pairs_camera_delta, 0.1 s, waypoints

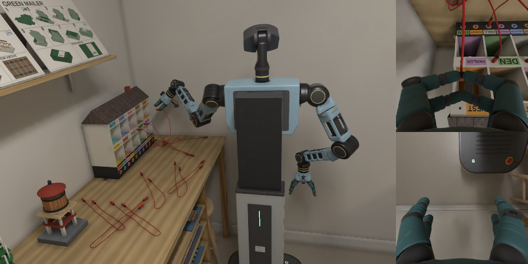R 595 340 1809, 9 93 36, -96 -2 28, 112, tips 19 -66 131, 19 66 131, -19 66 131, -19 -66 131. L -263 -149 2063, -62 62 47, -30 37 -88, 2, tips 19 8 109, 19 -10 109, -19 -5 107, -19 5 107. Base. Camera 1681, -8 -93 -36

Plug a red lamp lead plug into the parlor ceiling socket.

R: position x=+0 y=+0 z=+0 ring ring_x=+0 ring_y=+0 ring_z=+0 | L: position x=-3 y=+7 z=+2 rotation rx=-0.1 ry=-1.2 rz=-0.4 grip=-2 thumb thumb_x=+0 thumb_y=-9 thumb_z=-7 index index_x=+0 index_y=+15 index_z=-13 middle middle_x=+0 middle_y=+10 middle_z=-8 ring ring_x=+0 ring_y=-11 ring_z=-9 | base forward=+0 left=+0 turn_left=+0.0
